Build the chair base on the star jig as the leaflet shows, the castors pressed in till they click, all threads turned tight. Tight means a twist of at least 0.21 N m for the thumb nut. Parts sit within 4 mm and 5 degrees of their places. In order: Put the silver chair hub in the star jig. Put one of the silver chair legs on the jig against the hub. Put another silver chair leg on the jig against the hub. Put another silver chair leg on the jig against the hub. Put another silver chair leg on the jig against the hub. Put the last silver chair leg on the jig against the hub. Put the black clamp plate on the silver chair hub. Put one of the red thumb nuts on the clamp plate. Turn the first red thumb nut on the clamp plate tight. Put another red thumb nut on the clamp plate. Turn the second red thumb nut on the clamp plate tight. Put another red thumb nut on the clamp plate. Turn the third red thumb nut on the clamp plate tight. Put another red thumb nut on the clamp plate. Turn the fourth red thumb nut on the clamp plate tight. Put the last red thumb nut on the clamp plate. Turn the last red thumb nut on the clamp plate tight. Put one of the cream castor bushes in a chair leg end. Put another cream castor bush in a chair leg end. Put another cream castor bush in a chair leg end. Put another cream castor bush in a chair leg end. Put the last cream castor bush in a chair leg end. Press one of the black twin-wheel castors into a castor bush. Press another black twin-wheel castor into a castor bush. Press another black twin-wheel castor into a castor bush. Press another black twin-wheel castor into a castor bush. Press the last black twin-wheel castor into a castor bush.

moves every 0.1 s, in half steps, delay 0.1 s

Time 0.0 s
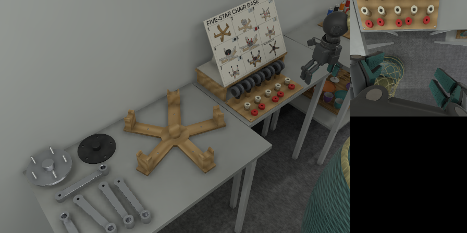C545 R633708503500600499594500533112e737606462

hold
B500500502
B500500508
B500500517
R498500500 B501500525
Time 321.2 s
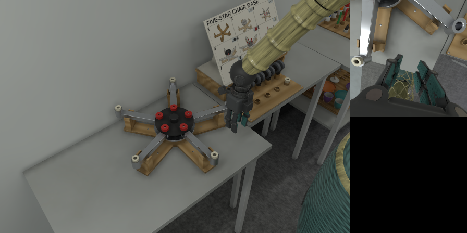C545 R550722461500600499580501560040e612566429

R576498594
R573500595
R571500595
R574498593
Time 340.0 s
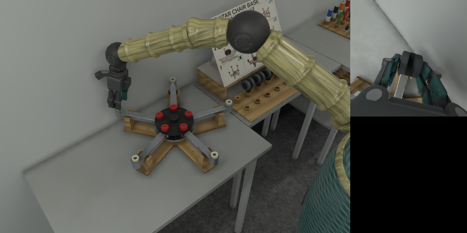C545 R433722495484599504530501595050e545620448

R500476498
R502452498
R504434500
R512436501500500500503
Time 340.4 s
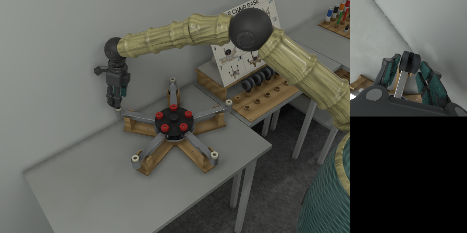C545 R433715495484599505530501595050e547618447

R546452505500504500503
R585472510500510500500
R611484513500514500500
R619494516500514498500
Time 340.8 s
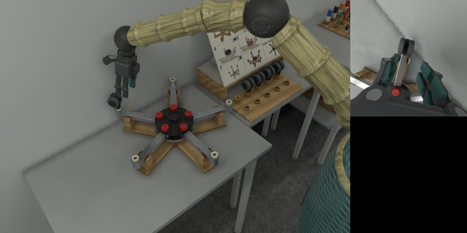C545 R446706496483598506535501594053e555607445

R619500516500514498500
R619500516500514498500e564440483
R621498516500514498500
R621500514498514498500
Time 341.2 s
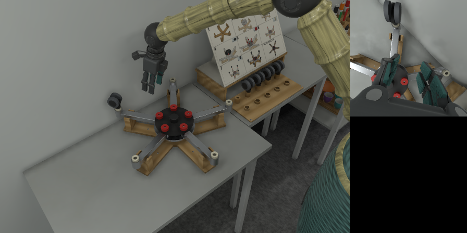C545 R472706500484598508545500590053e571591443

R621500516498514498500
R619500516500514498500
R619500516500514498500
R619498516500514498500
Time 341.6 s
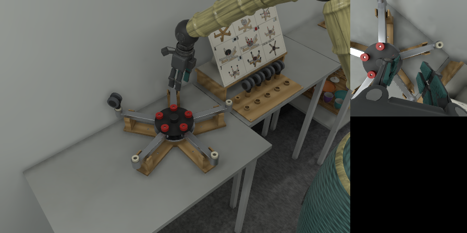C545 R499706503485598509554500584053e586580441

R621500518500516498500
R621500518498516498500
R618500524498514498500
R617500534500514498500
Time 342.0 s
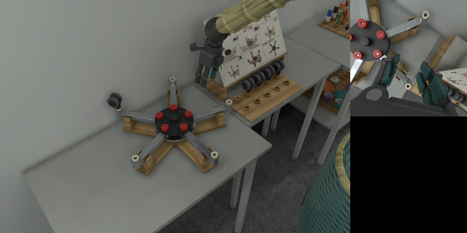C545 R525705507486598510563501578053e601573439

R611500545500514498500
R609498553500514498500
R606498559500514498500
R606502561500516498500
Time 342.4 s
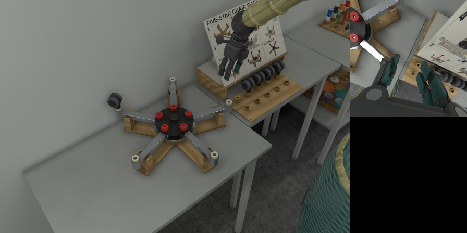C545 R550705517487598511571501571053e616569442

R600510560502514498500
R592522553500512496500
R573542543500510496500
R551560532502508498500
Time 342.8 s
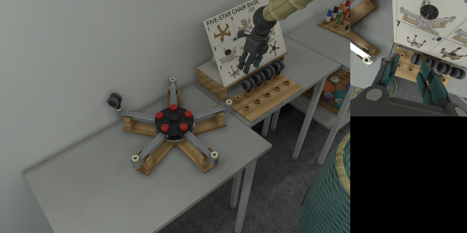C545 R571709529489599512577501563053e626569448

R528570519
R513568510
R506556503
R500540500500502500500
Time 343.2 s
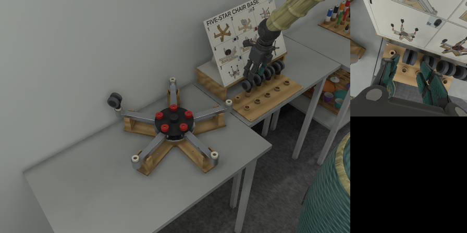C545 R577724533489599513579500561053e624573458

R498522500
hold
hold
hold
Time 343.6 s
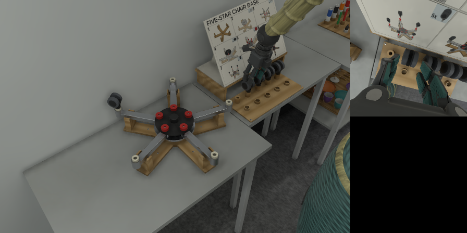C545 R577728533489599513579500561053e622575462

hold
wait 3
R496518504
R491536509
R493546509500502500500
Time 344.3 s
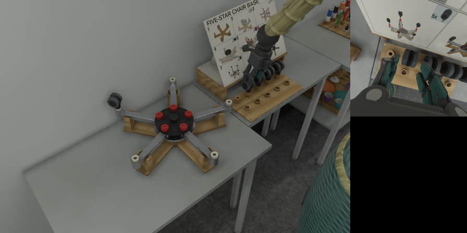C545 R576729533489599513579500561053e621576463

R498544504
R500540498
R500536498
R500522498
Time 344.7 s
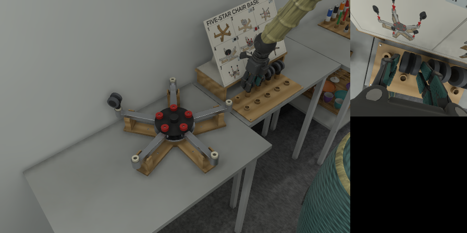C545 R576740534490599513580500560053e616582471

hold
hold
R500498500500500500478
hold
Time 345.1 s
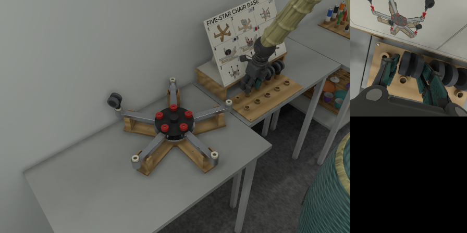C545 R576742534490599513580500560053e615582472

R500500500
hold
hold
hold
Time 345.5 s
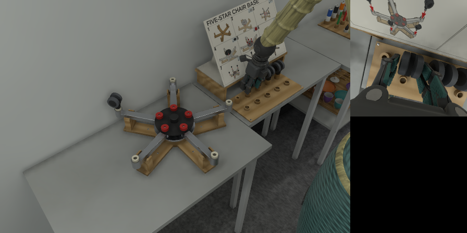C545 R576742534490599513580500560049e615582472

hold
hold
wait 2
R498476500
R498448500
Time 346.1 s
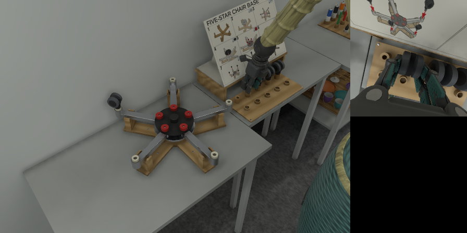C545 R576740534490599513580500560041e616582471

R500422498
R496406496
R480398485500504500500
R457402473500508498500
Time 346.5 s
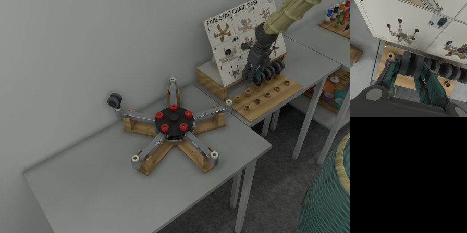C545 R574721533489598514581501559041e622573457

R427428455500514498500
R404460440500518500500
R397486437500520500500
R395496437498522500500
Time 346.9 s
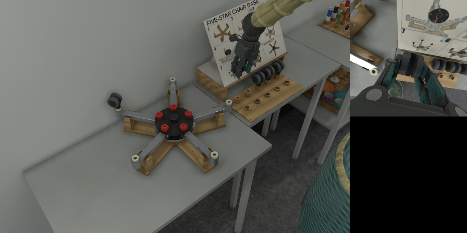C545 R558710523492598515587499550041e612570443

R392500441498522502500
R387500452500522502500
R385502484500524500500
R383502518500524500500
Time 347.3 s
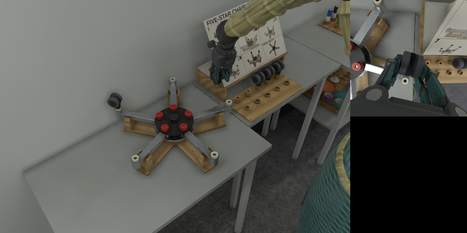C545 R531710513496599516595499532041e586577427

R386502545500522502500
R392500560500522502500e417562524
R395500566500522502500e418568531
R396500564502520502500
